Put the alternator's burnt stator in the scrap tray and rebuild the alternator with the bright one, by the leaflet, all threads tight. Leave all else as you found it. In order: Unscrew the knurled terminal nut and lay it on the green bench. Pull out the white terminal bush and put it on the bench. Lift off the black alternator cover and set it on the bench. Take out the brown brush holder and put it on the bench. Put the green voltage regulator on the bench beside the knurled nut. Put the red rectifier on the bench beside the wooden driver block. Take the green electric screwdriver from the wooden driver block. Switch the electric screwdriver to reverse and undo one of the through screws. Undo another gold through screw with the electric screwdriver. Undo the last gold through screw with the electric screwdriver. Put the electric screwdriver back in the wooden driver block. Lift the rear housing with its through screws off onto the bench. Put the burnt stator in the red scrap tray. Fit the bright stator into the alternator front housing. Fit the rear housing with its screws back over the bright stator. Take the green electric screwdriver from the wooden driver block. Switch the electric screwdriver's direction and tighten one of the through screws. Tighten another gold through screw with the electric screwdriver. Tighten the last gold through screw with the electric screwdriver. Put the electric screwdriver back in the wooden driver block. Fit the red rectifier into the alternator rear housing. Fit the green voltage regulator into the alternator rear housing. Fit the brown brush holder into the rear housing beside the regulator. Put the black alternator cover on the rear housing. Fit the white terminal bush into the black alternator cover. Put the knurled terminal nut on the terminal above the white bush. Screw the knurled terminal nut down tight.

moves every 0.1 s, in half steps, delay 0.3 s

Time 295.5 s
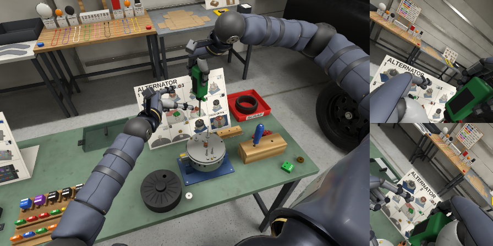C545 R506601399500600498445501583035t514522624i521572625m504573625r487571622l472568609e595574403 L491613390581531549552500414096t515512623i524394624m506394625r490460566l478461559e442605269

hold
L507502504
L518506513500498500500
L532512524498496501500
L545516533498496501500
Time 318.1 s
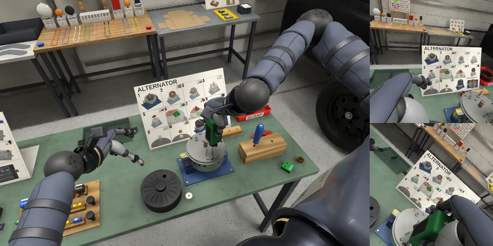C545 R516622363496600499455499589036t512522623i521571625m504574625r487570622l472568609e585563399 L457626349566571525536500407096t515512623i524394624m506394625r490460566l478461559e442592235

Rt523541484i498483495
R506518505t525542484
Rt527542483
hold
Rt515540486i498481494m499485496r501494499
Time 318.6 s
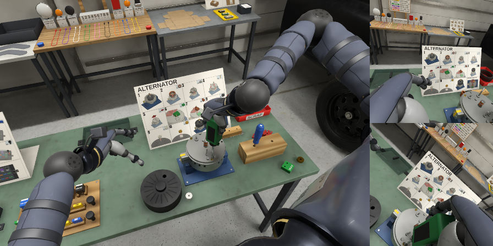C545 R516623363496600499454499589035t503522622i523568625m506575625r487569622l472568609e585563399 L457625349566571525536500407096t515512623i524394624m506394625r490460566l478461559e442592235

R503520503
hold
hold
hold
hold
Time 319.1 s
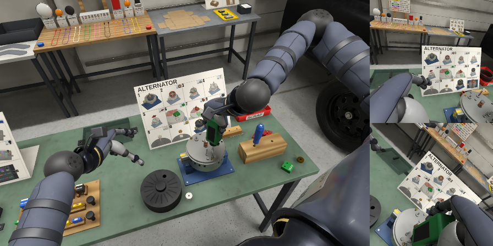C545 R516623363496600499454499589034t502522622i523568625m506575625r487569622l472568609e585564399 L457625349566571525536500407096t515512623i524394624m506394625r490460566l478461559e442592235

hold
hold
hold
R502522501
hold
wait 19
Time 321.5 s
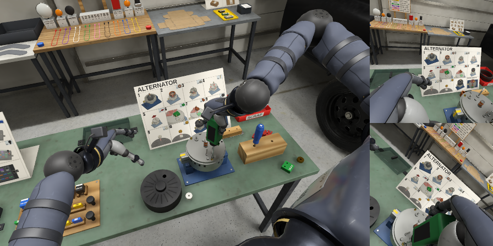C545 R516623363496600500455499589034t502522622i523568625m506575625r487570622l472568609e585564399 L457625349566571525536500407096t515512623i524394624m506394625r490460566l478461559e442592235

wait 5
R502510501
R502496501
R502484501
R502474501
R502474501
Rt515540485r501493498
hold
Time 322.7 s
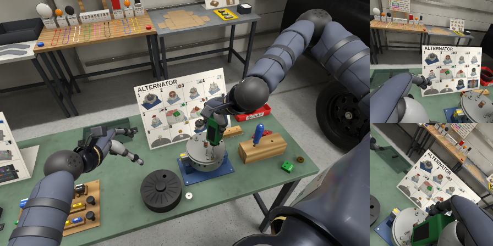C545 R516622363498600498455501589035t503522623i523568625m506575626r487569622l472568609e585563399 L456626350566571525536500407096t515512623i524394624m506394625r490460566l478461559e442592235

hold
R499470496
R498466492503504497500
R495464491505504496500
R497464488505502496500
R499470490
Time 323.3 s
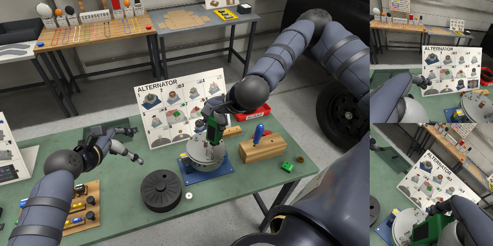C545 R516622364498600498455501589035t503522623i523569625m506576626r487569622l472568609e585563399 L456626350566571525536500407096t515512623i524394624m506394625r490460566l478461559e442592235

R505492490
R505520496t508540484i497477492
R501524504
R499516502t505540484
hold
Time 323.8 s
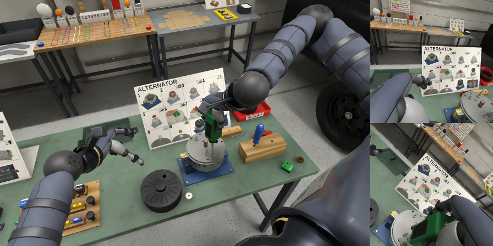C545 R515618362499600501456499590036t510522624i523571626m505575626r487566621l472568609e582561397 L457625349566571525536500407096t515512623i524394624m506394625r490460566l478461559e442592235

R503498495
Rt505539484
hold
R501500502t504539484
hold
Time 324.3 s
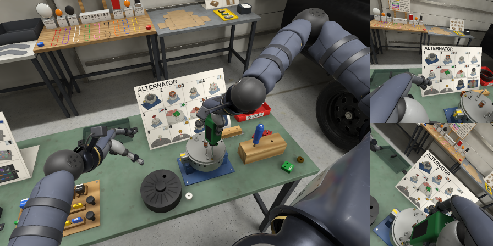C545 R515621362500600500456499590036t509522624i522571626m505575626r486566621l472568609e582562397 L457626349566571525536500407096t515512623i524394624m506394625r490460566l478461559e442592235

hold
R502498499
hold
hold
Rt506538485i498478493
